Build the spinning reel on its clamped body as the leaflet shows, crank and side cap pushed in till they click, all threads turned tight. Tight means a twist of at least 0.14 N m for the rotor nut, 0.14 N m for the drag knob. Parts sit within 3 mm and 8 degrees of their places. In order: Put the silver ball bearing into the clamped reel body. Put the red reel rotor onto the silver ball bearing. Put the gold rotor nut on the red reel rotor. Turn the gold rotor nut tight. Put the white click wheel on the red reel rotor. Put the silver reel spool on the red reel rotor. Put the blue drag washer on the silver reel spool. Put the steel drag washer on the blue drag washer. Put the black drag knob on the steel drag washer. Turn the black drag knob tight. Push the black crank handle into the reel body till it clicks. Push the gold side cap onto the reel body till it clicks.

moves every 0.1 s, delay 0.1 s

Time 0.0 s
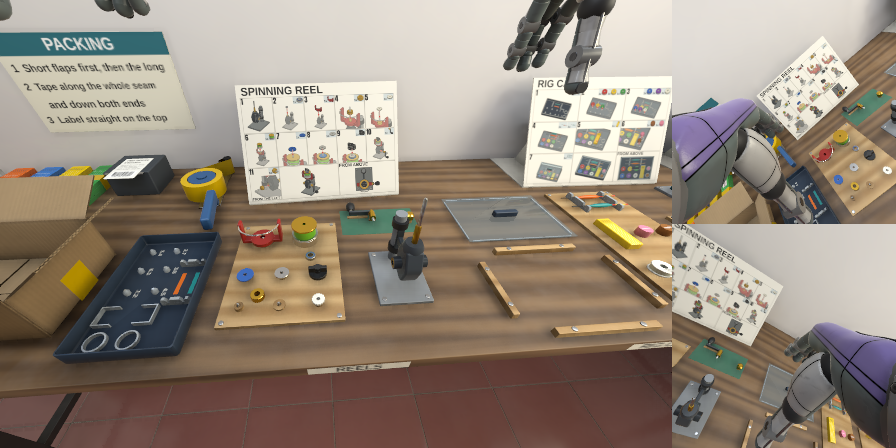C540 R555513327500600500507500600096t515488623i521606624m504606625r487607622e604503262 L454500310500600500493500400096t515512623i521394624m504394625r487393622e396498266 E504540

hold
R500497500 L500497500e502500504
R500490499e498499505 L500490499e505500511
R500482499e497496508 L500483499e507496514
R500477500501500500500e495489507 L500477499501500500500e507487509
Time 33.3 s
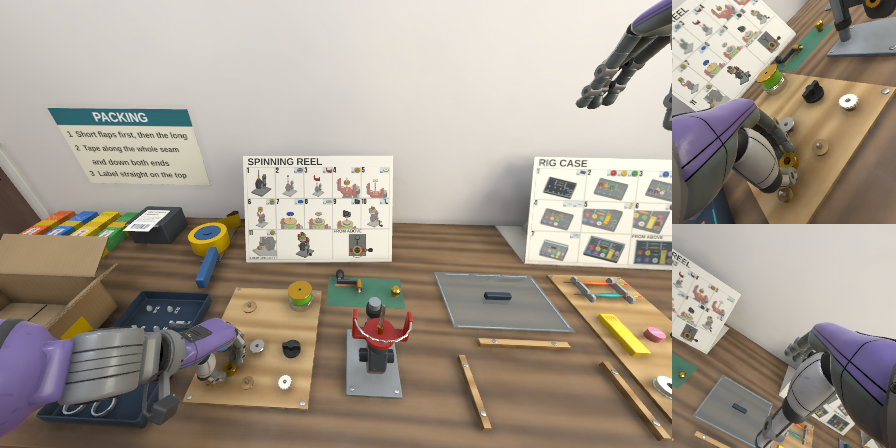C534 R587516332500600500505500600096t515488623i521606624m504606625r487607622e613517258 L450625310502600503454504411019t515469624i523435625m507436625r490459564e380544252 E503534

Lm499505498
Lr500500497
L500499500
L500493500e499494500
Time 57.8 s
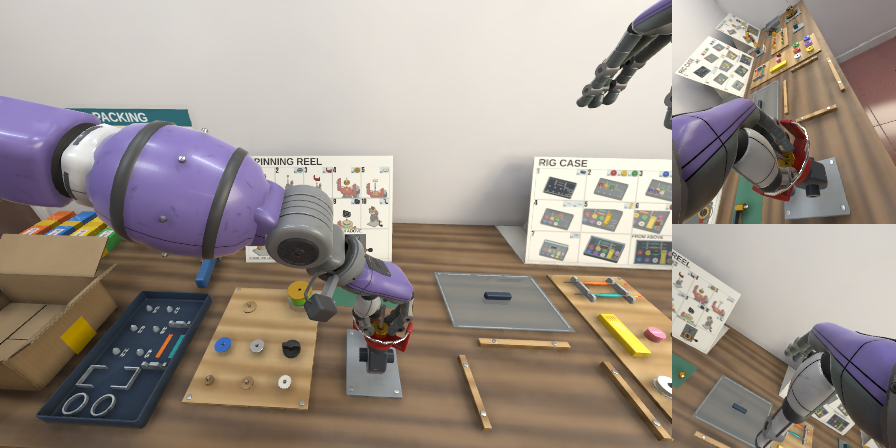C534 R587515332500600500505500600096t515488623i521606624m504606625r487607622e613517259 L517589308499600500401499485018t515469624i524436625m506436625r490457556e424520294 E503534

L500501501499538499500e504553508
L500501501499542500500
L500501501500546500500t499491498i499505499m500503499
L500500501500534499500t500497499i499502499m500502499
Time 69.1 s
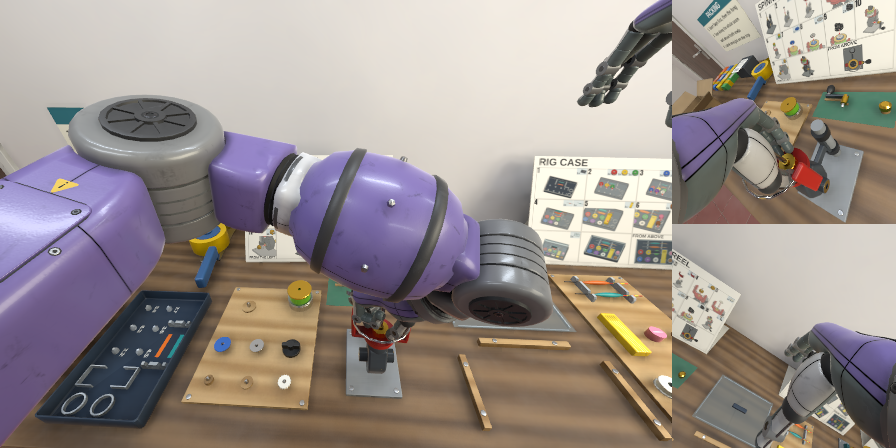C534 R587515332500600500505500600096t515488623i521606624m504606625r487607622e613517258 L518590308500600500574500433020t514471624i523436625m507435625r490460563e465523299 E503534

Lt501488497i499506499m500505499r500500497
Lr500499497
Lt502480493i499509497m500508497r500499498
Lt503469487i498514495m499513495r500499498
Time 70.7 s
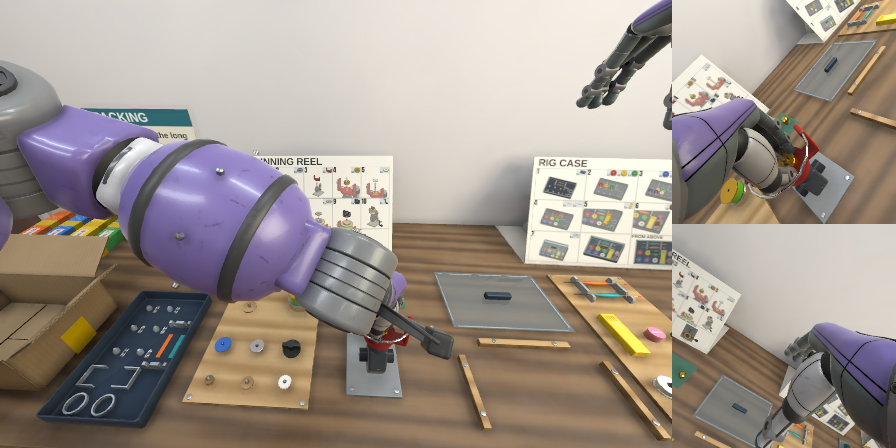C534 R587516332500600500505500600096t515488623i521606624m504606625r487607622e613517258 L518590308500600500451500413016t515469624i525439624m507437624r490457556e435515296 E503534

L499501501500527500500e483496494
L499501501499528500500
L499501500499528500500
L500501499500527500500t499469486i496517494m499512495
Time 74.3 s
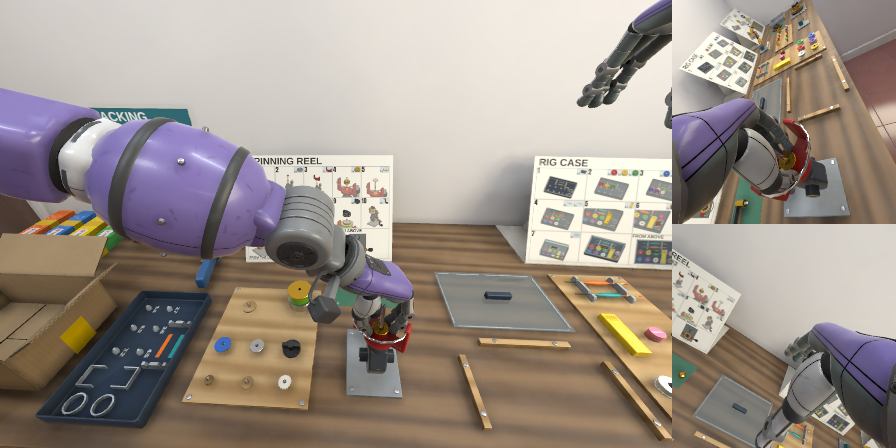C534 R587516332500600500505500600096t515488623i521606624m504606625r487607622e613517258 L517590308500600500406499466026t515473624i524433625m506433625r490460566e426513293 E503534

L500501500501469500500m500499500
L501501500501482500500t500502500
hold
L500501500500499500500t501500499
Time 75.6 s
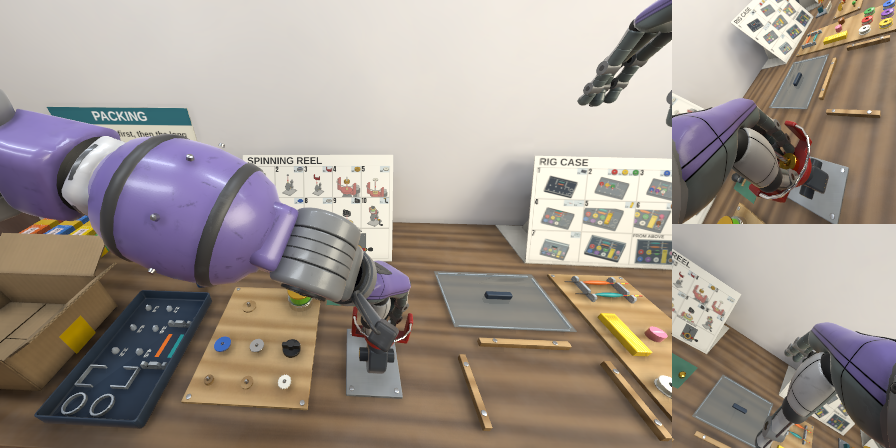C534 R587515332500600500505500600096t515488623i521606624m504606625r487607622e613516258 L518590308500600500427500431020t515472625i524438626m506438626r490460566e428517294 E503534

Lt504466486m499514493r500500497
L500500500500503500500i498517494m499515493r500500497
L500500500500513500500
L499500500500521500500r500500497
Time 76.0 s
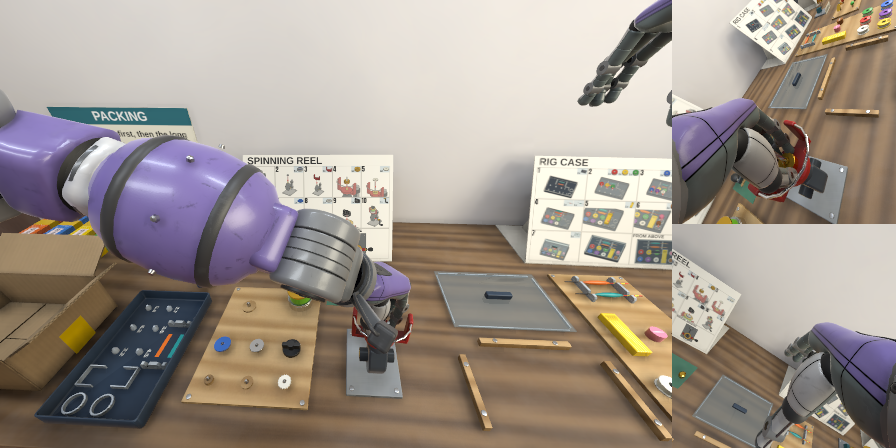C534 R587515332500600500505500600096t515488623i521606624m504606625r487607622e613516258 L517590308500600500426500433016t515470624i524438625m505439625r490460562e427517294 E503534

L499500501500524500500r500500497
L500501500500525500500e499491497
L500501500500525500500t500469486i496518493r500499497
L501500499500522500500
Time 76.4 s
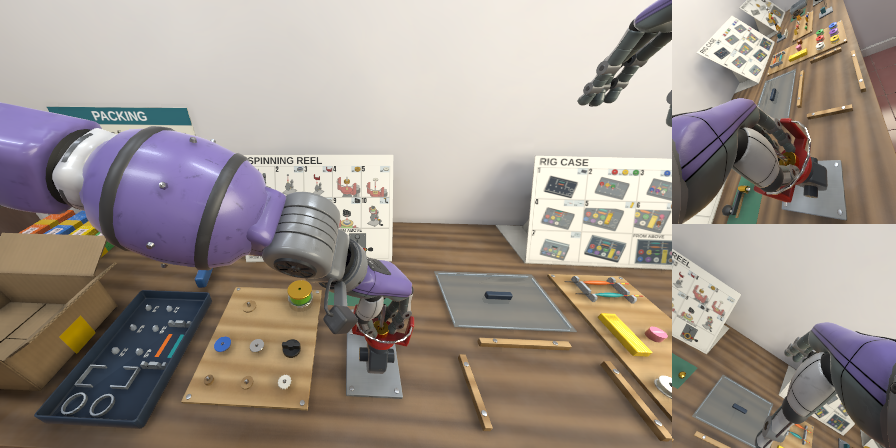C534 R587515332500600500505500600096t515488623i521606624m504606625r487607622e613517258 L517590308500600500406500465014t520468624i525438626m504441625r490460558e425514293 E503534

L501500499500513500500t495469487
Lm502511494r500499499
hold
L500500499500500500500t492470486i495520492r500498499
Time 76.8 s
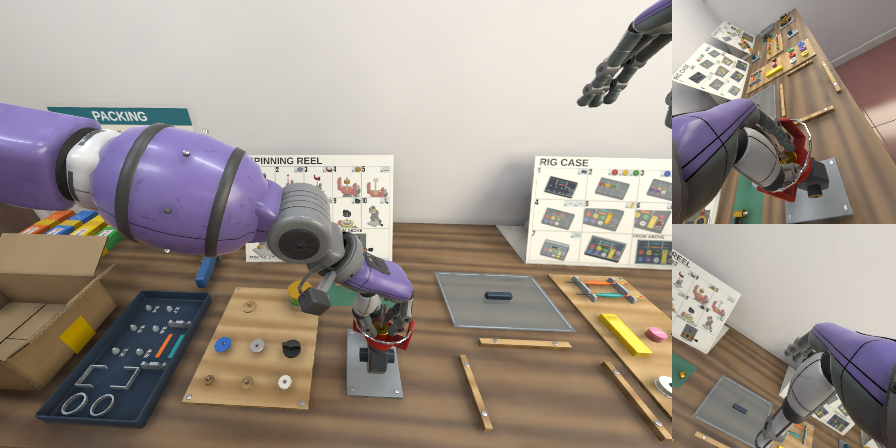C535 R587516332500600500505500600096t515488623i521606624m504606625r487607622e613517258 L517590309501600500402501480014t522468624i525437626m504442624r490459557e425516293 E503534

hold
L501500498t491469486
hold
Lt490469486
L500500500500500500500
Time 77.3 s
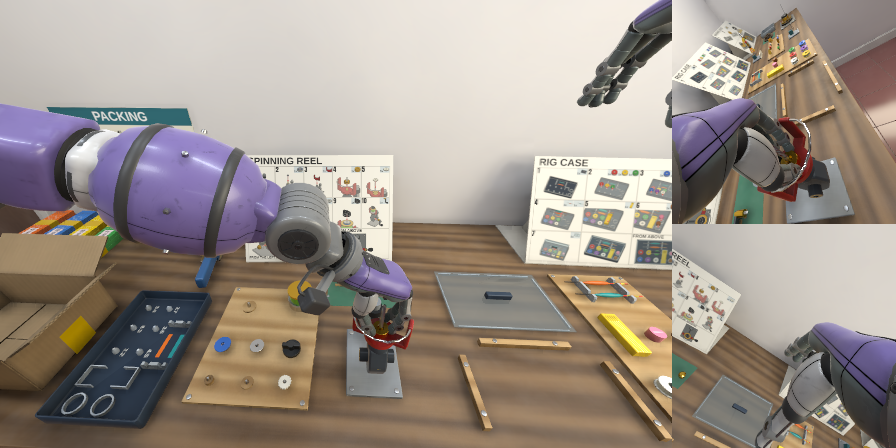C534 R587516332500600500505500600096t515488623i521606624m504606625r487607622e613517258 L517590309501600500402501479015t521468624i524436626m505442624r490457556e424516293 E503534

hold
Lt489469486m500511494
hold
Lt491473488i498518493m500509495
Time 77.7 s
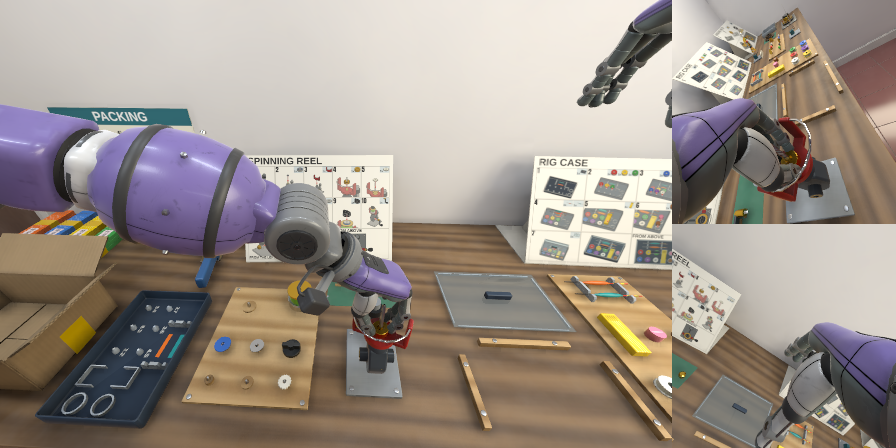C534 R587516332500600500505500600096t515488623i521606624m504606625r487607622e613517258 L517590309501600500402501479013t512467623i523436626m505442624r490457556e424516293 E503534

Lt510497500i499507498m500501500
Lt513516507i501496501m500498502
Lt512517507i500495501m500497502
Lt511517506i500495501m500497501
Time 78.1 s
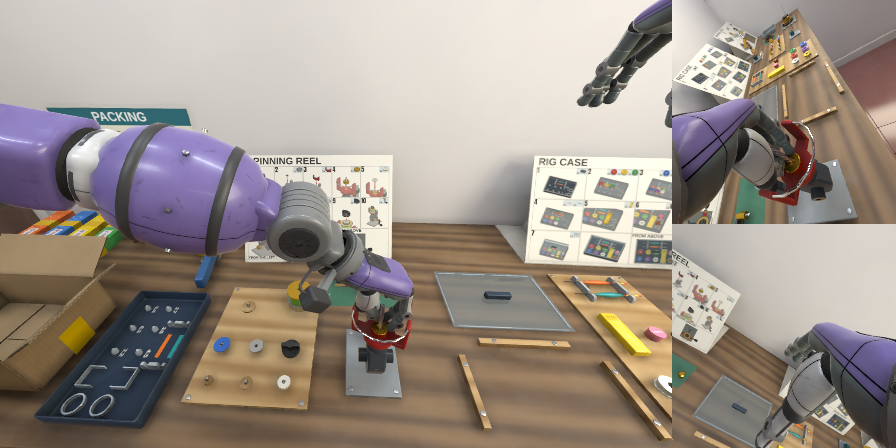C534 R587516332500600500505500600096t515488623i521606624m504606625r487607622e613517258 L518589310502600500402502479000t507454618i523438625m506442624r490457556e424516293 E503534

Lt508514504i500497500m500496500
Lt509513503i500496500m500494500
Lt507509501i500497499m500494500r500502505
Lt503507500m500494500r500501505
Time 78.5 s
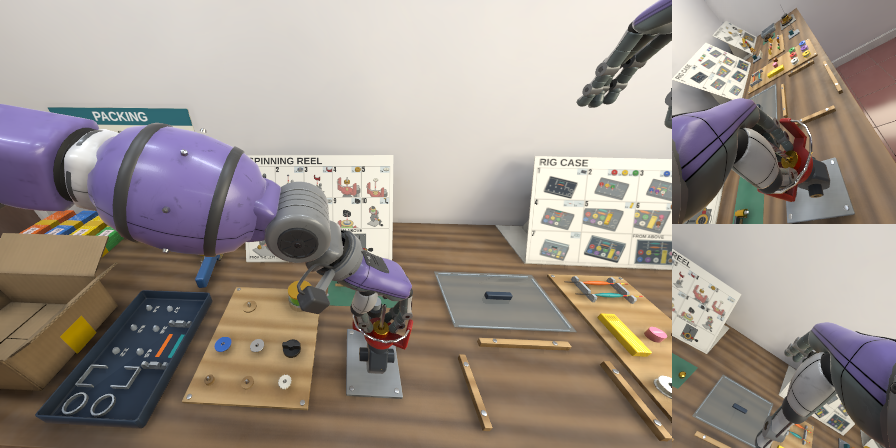C534 R587516332500600500505500600096t515488623i521606624m504606625r487607622e613517258 L517590309501600500402501479021t516471624i524433626m506437625r490457556e424516293 E503534

Lt500506500m500497500r500501505
Lt498505500r500501505
Lt497505500r500501505
Lt497504501i500501500r500501505
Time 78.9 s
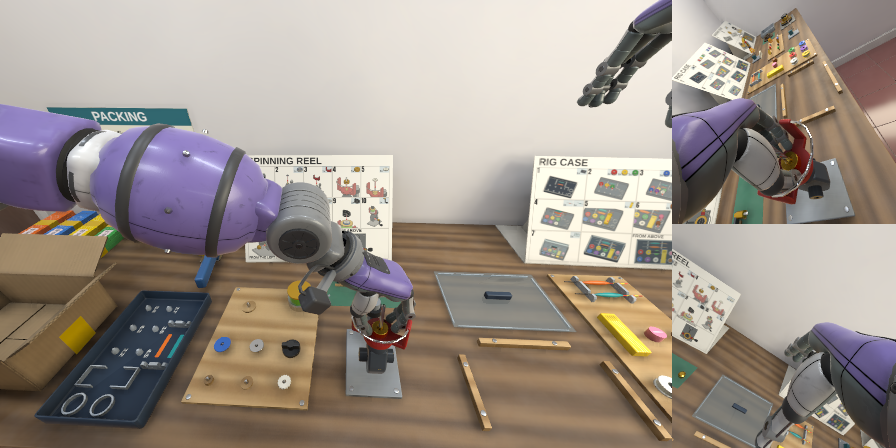C534 R587516332500600500505500600096t515488623i521606624m504606625r487607622e613517258 L517590309501600500402501479028t518474624i524430625m506432625r490458561e424516293 E503534

Lt498498500i500502500m500501500r500501502
Lt499491498i500505499m500504499r500500499
L498500500500499500500t500487497i499506499m500506498r500500497
L499500499500490501500t500494499i500504499m500503499r500500497e499501500
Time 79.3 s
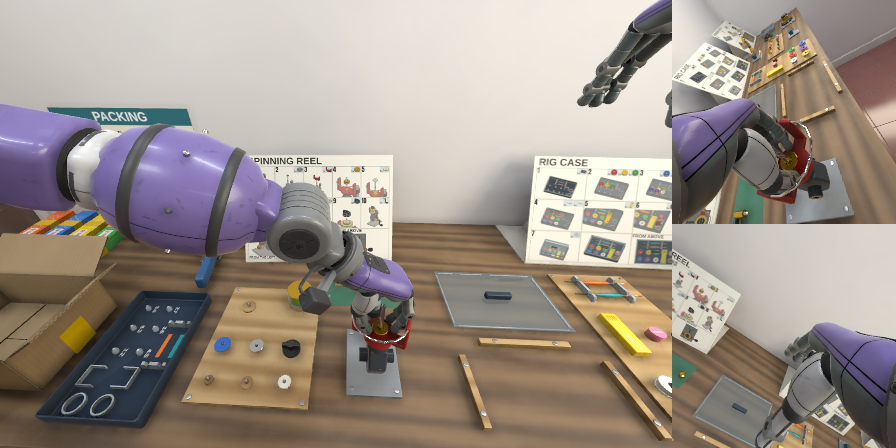C534 R587516332500600500505500600096t515488623i521606624m504606625r487607622e613517258 L517590309501600500402501479025t516472624i524431625m506433625r490460565e424516293 E503534

L501500497500478501500t500496500i500502500m500502500r500500497e498505501
L502499496500471501500t500498500m500500501r500500497
L502499497500466501500t502498500r500500497
L502499498501457500500t501502500i500499500m500499500r500499498
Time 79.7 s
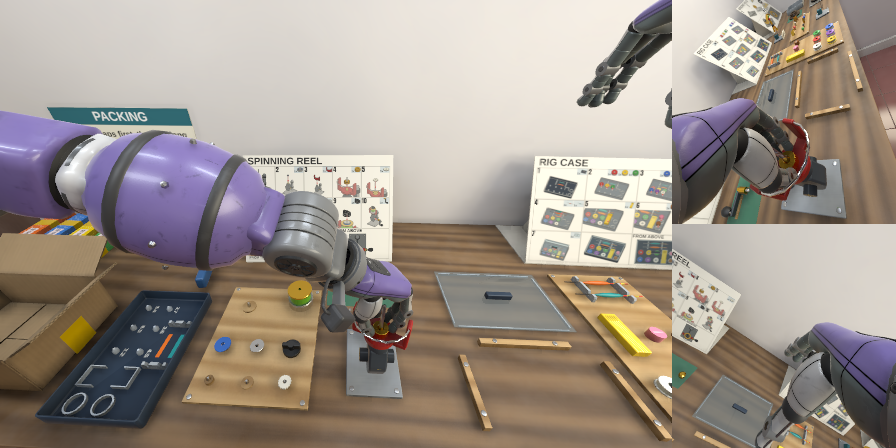C534 R587516332500600500505500600096t515488623i521606624m504606625r487607622e613517258 L517590308499600499412499453020t515469624i524434625m506436625r490459561e425517293 E503534

L502499499501450500500r500500501
L501499500501447500500r500500503e542501511
L501500500500446500500
L501500500500445501500t500503500m501498500r500501505e553502507
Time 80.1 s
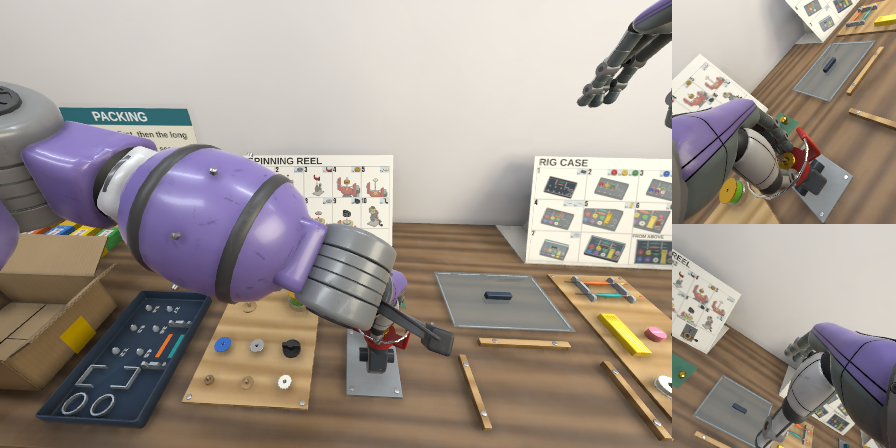C534 R587516332500600500505500600096t515488623i521606624m504606625r487607622e613517258 L518590308500600499464499407023t515471624i524433625m506434625r490459561e437519298 E503534

L501500499501452501500i500499500
L501499499501472501500r500500502
Lr500500501
Lt500502501
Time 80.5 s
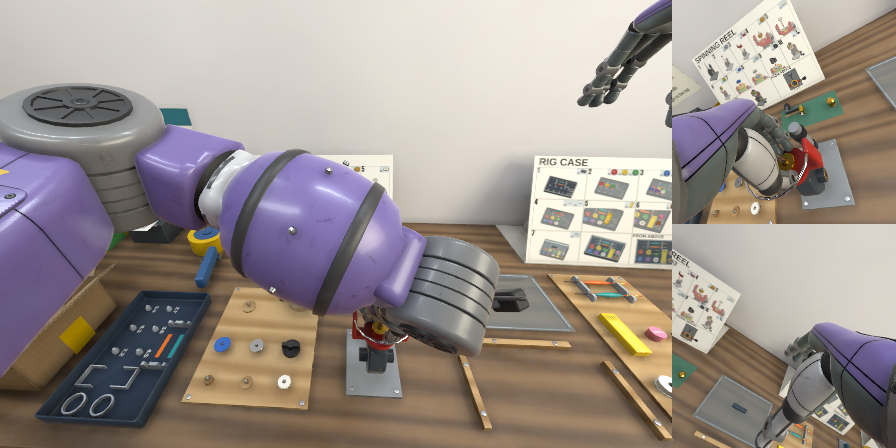C534 R587516332500600500505500600096t515488623i521606624m504606625r487607622e612517258 L518589308501600500528500404025t515473624i524432625m507432625r490460566e453521299 E503534

Lt500503501r500500501
hold
L500495500500500500500
L500485500
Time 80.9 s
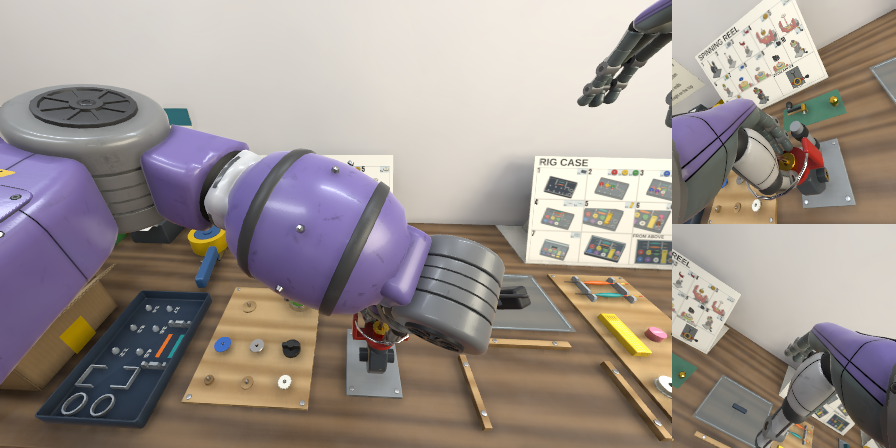C534 R587515332500600500505500600096t515488623i521606624m504606625r487607622e613517258 L518589308500600500528499404027t515474624i524432625m507432625r490460566e454521299 E503534

L500473500
L499463500500501500500t500499500
L492464499500506500500t500499500
L480476498501514500500e464485494
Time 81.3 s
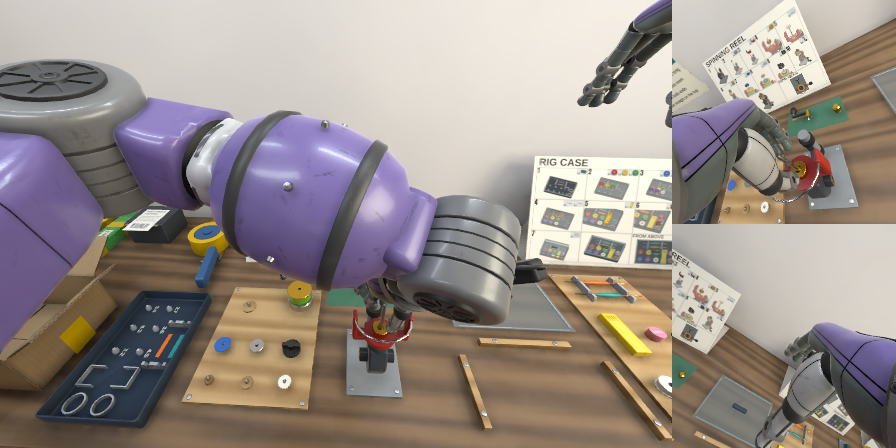C534 R587515332500600500505500600096t515488623i521606624m504606625r487607622e613517258 L517576308501600500527499404028t515475625i524432625m507432625r490460566e450514298 E503534

L469489497501522500500t500501499i500499500m500499500e448491491
L462497497500527500500t500501499
L461502497500528500500t500501500
L462506496500528500500
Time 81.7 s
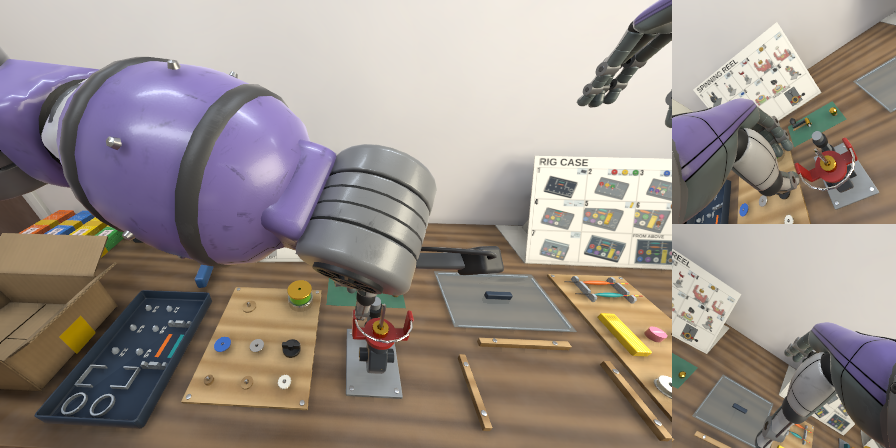C534 R587515332500600500505500600096t515488623i521606624m504606625r487607622e613517258 L506572307501600500498500400029t515475624i524432625m507431625r490460566e431512294 E503534

L466513496500528500500i500499500m500499500
L471521497501528500500t500501500e446524470
L474529498501529500500e453525468
L478537498500529500500e462526470
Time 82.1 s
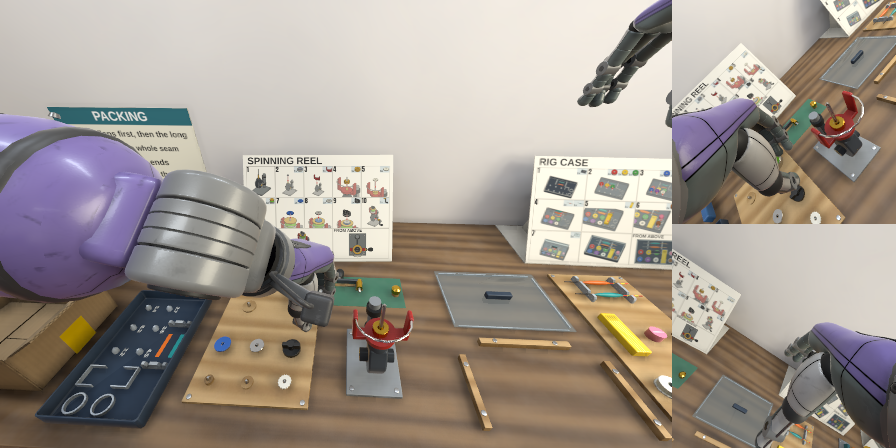C534 R587516332500600500505500600096t515488623i521606624m504606625r487607622e613517258 L491578305501600501457501410030t515476624i524431625m507431625r490460566e404521283 E503534

L481541498500528499500t500501500i500499500m500499500e470525473
L482541499501528499500
L483542498501527500500
L484542499501525500500
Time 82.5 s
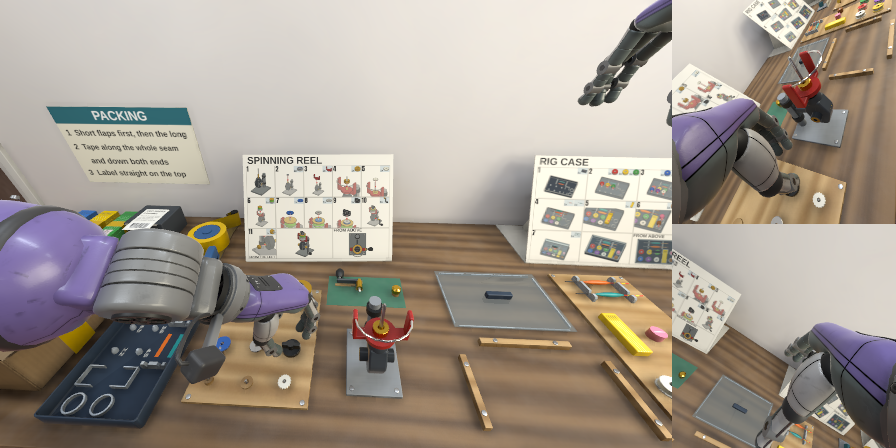C534 R587515332500600500505500600096t515488623i521606624m504606625r487607622e613516258 L482594304502600501423502437032t515477624i524430625m507430625r490460566e391531271 E503534

L488537499501519500500
L494530500500510500500e502506503
L498521500500504500500
L499509500
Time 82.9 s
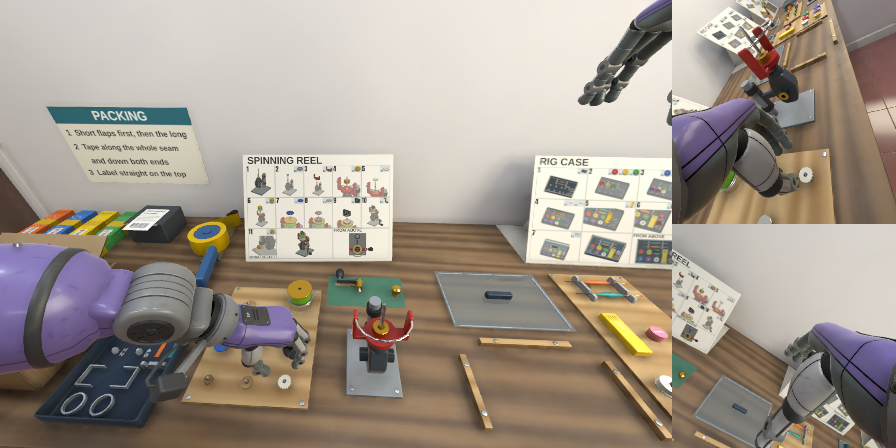C534 R587515332500600500505500600096t515488623i521606624m504606625r487607622e613516258 L477611303503600501408503461033t515477624i524430625m507429625r490460566e389536269 E503534

hold
hold
hold
L501508501
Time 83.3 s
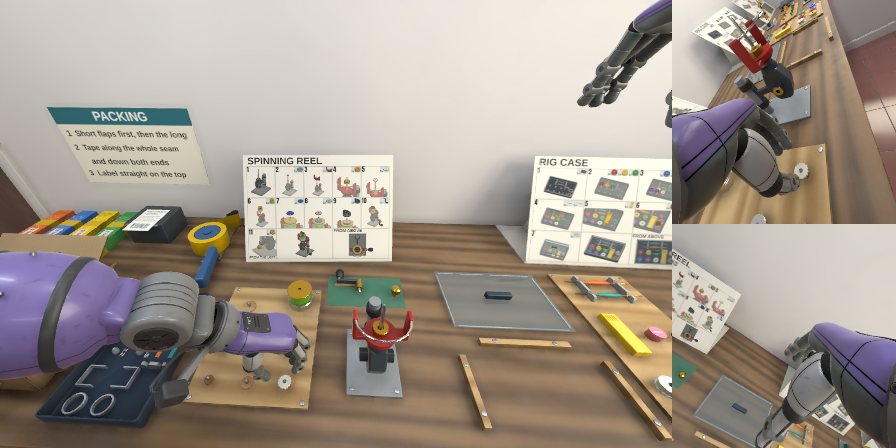C534 R587515332500600500505500600096t515488623i521606624m504606625r487607622e613517258 L477613304503600501408503462033t515477624i524430625m507429625r490460566e389537269 E503534

L501516501
L501519500
L501518500
L500515500
